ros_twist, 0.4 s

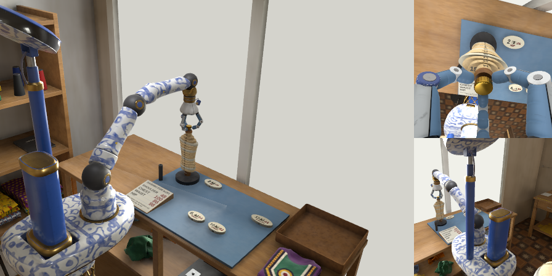R 635 29 1154, 0 0 -100, -33 -94 0, 32, tips 0 -24 132, 21 12 132, -21 12 132. Base. Camera -711 -1166 1960, 71 56 -43, 64 -77 4

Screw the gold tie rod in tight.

twist: {linear: {x: 0.001, y: -0.001, z: 0.000}, angular: {x: -0.02, y: -0.01, z: 2.04}}
gripper: {position: 0.032}
thumb: {thumb_x: 0.000, thumb_y: -0.003, thumb_z: 0.002}
index: {index_x: 0.001, index_y: 0.003, index_z: 0.000}
middle: {middle_x: 0.000, middle_y: 0.000, middle_z: 0.000}
cmd_vel: {linear: {x: 0.000, y: 0.000}, angular: {z: 0.000}}
